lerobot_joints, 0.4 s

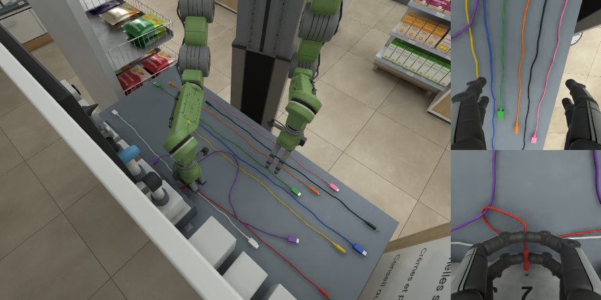R joints -19 27 12 53 143 113 92, 568 -31 25, 0 0 -100, 34 94 0, 0, tips 19 -7 131, 18 5 131, -18 10 130, -18 -10 130. L joints 9 -6 -8 129 114 155 90, 350 238 68, 0 0 -100, -96 26 0, 126, tips 18 74 147, 18 -74 147, -18 -74 147, -18 74 147. Torso joints 835. Base. Camera 843 216 821, -48 -20 -85, -39 92 1
{"right_j1.pos": -19.0, "right_j2.pos": 26.6, "right_j3.pos": 12.2, "right_j4.pos": 53.4, "right_j5.pos": 142.8, "right_j6.pos": 112.9, "right_j7.pos": 91.9, "right_grip.pos": 0, "right_thumb_x.pos": 19.0, "right_thumb_y.pos": -6.8, "right_thumb_z.pos": 131.3, "right_index_x.pos": 18.4, "right_index_y.pos": 5.2, "right_index_z.pos": 131.2, "right_middle_x.pos": -18.4, "right_middle_y.pos": 9.6, "right_middle_z.pos": 129.6, "right_ring_x.pos": -18.4, "right_ring_y.pos": -10.0, "right_ring_z.pos": 129.6, "left_j1.pos": 8.7, "left_j2.pos": -5.6, "left_j3.pos": -7.7, "left_j4.pos": 128.7, "left_j5.pos": 114.2, "left_j6.pos": 154.9, "left_j7.pos": 90.1, "left_grip.pos": 100, "left_thumb_x.pos": 18.4, "left_thumb_y.pos": 74.0, "left_thumb_z.pos": 146.6, "left_index_x.pos": 18.4, "left_index_y.pos": -74.0, "left_index_z.pos": 146.6, "left_middle_x.pos": -18.4, "left_middle_y.pos": -74.1, "left_middle_z.pos": 146.5, "left_ring_x.pos": -18.4, "left_ring_y.pos": 74.1, "left_ring_z.pos": 146.5, "t1.pos": 834.8, "forward.pos": 0.0, "left.pos": 0.0, "turn_left.pos": 0.0}

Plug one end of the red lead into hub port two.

{"right_j1.pos": -18.5, "right_j2.pos": 28.2, "right_j3.pos": 11.3, "right_j4.pos": 51.8, "right_j5.pos": 143.5, "right_j6.pos": 111.6, "right_j7.pos": 92.1, "right_grip.pos": 0, "right_thumb_x.pos": 18.7, "right_thumb_y.pos": 13.1, "right_thumb_z.pos": 114.7, "right_index_x.pos": 18.4, "right_index_y.pos": -23.7, "right_index_z.pos": 105.6, "right_middle_x.pos": -18.4, "right_middle_y.pos": -17.3, "right_middle_z.pos": 108.9, "right_ring_x.pos": -18.4, "right_ring_y.pos": 17.7, "right_ring_z.pos": 108.3, "left_j1.pos": 8.7, "left_j2.pos": -5.5, "left_j3.pos": -7.7, "left_j4.pos": 128.7, "left_j5.pos": 114.1, "left_j6.pos": 154.9, "left_j7.pos": 90.1, "left_grip.pos": 100, "left_thumb_x.pos": 18.4, "left_thumb_y.pos": 74.0, "left_thumb_z.pos": 146.6, "left_index_x.pos": 18.4, "left_index_y.pos": -74.1, "left_index_z.pos": 146.5, "left_middle_x.pos": -18.4, "left_middle_y.pos": -74.1, "left_middle_z.pos": 146.5, "left_ring_x.pos": -18.4, "left_ring_y.pos": 74.1, "left_ring_z.pos": 146.5, "t1.pos": 834.8, "forward.pos": -0.1, "left.pos": 0.0, "turn_left.pos": 0.0}
